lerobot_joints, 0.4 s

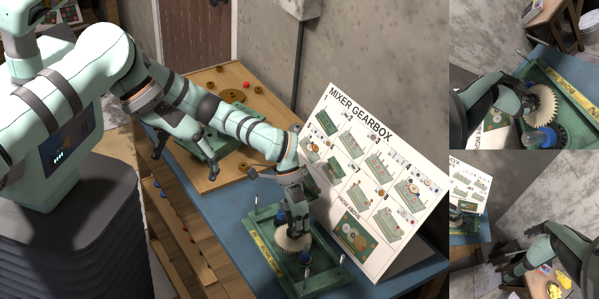R joints 126 70 -77 110 -118 107 -145, 432 -137 1312, 0 0 -100, 100 0 0, 81, tips 13 -10 103, 18 89 104, 3 90 105. L joints 42 32 -27 87 73 -82 17, 562 144 909, 0 0 -100, -76 65 0, 16, tips 13 -25 104, 20 -54 105, 6 -54 105. Torso joints 295. Base. Camera 711 -659 1848, -28 70 -65, 93 37 0
{"right_j1.pos": 126.3, "right_j2.pos": 69.7, "right_j3.pos": -76.6, "right_j4.pos": 109.9, "right_j5.pos": -117.9, "right_j6.pos": 107.3, "right_j7.pos": -145.3, "right_grip.pos": 100, "right_thumb_x.pos": 12.6, "right_thumb_y.pos": -10.3, "right_thumb_z.pos": 103.3, "right_index_x.pos": 17.8, "right_index_y.pos": 89.0, "right_index_z.pos": 104.3, "right_middle_x.pos": 3.4, "right_middle_y.pos": 89.6, "right_middle_z.pos": 105.3, "left_j1.pos": 42.5, "left_j2.pos": 31.8, "left_j3.pos": -26.9, "left_j4.pos": 86.8, "left_j5.pos": 72.8, "left_j6.pos": -81.7, "left_j7.pos": 17.3, "left_grip.pos": 19, "left_thumb_x.pos": 12.6, "left_thumb_y.pos": -25.5, "left_thumb_z.pos": 103.8, "left_index_x.pos": 19.9, "left_index_y.pos": -53.5, "left_index_z.pos": 104.6, "left_middle_x.pos": 5.6, "left_middle_y.pos": -54.1, "left_middle_z.pos": 104.7, "t1.pos": 294.7, "forward.pos": 0.0, "left.pos": 0.0, "turn_left.pos": 0.0}

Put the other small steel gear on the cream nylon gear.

{"right_j1.pos": 126.3, "right_j2.pos": 69.7, "right_j3.pos": -76.6, "right_j4.pos": 109.9, "right_j5.pos": -117.9, "right_j6.pos": 107.3, "right_j7.pos": -145.3, "right_grip.pos": 100, "right_thumb_x.pos": 12.6, "right_thumb_y.pos": -10.3, "right_thumb_z.pos": 103.3, "right_index_x.pos": 17.8, "right_index_y.pos": 89.0, "right_index_z.pos": 104.3, "right_middle_x.pos": 3.4, "right_middle_y.pos": 89.6, "right_middle_z.pos": 105.3, "left_j1.pos": 42.5, "left_j2.pos": 31.9, "left_j3.pos": -26.9, "left_j4.pos": 86.9, "left_j5.pos": 72.9, "left_j6.pos": -81.8, "left_j7.pos": 17.4, "left_grip.pos": 26, "left_thumb_x.pos": 12.6, "left_thumb_y.pos": -22.3, "left_thumb_z.pos": 104.4, "left_index_x.pos": 20.1, "left_index_y.pos": -56.2, "left_index_z.pos": 105.1, "left_middle_x.pos": 5.7, "left_middle_y.pos": -56.9, "left_middle_z.pos": 105.2, "t1.pos": 294.6, "forward.pos": 0.0, "left.pos": 0.0, "turn_left.pos": 0.0}
